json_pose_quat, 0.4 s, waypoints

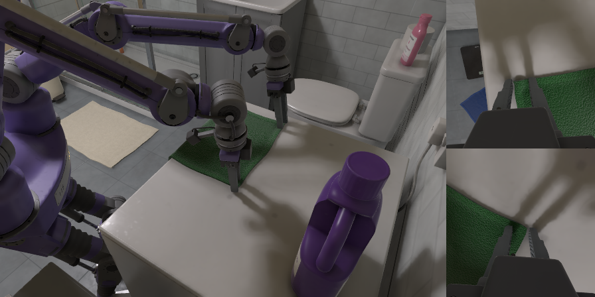R 478 -250 867, 11 2 -99, -41 -91 -7, 25. L 677 -52 868, 14 -23 -96, -70 -71 7, 24. Camera 329 -720 1433, 18 71 -68, 97 -23 1
{"right": {"position": [0.478, -0.250, 0.867], "rotation": [0.023, -0.976, 0.212, -0.051], "gripper": 0.025}, "left": {"position": [0.677, -0.052, 0.868], "rotation": [0.082, 0.918, -0.373, 0.108], "gripper": 0.024}}

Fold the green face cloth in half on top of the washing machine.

{"right": {"position": [0.481, -0.245, 0.864], "rotation": [0.021, -0.976, 0.212, -0.048], "gripper": 0.015}, "left": {"position": [0.674, -0.055, 0.865], "gripper": 0.015}}
